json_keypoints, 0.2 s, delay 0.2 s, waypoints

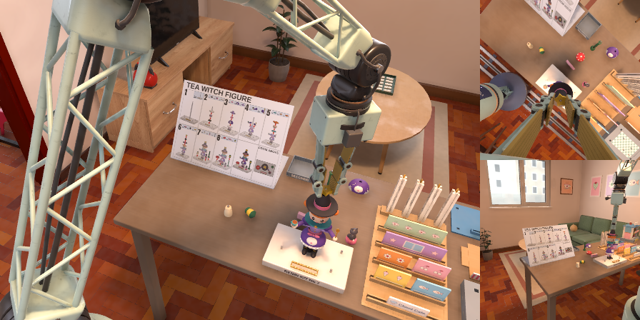R 566 -384 304, 0 0 -100, 57 -82 0, 29. Camera -125 -415 956, 70 27 -66, 38 -92 3
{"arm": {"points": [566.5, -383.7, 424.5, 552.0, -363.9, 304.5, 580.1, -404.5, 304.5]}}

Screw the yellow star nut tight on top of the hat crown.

{"arm": {"points": [568.0, -383.3, 424.5, 562.9, -362.8, 304.5, 573.4, -403.1, 304.4]}}
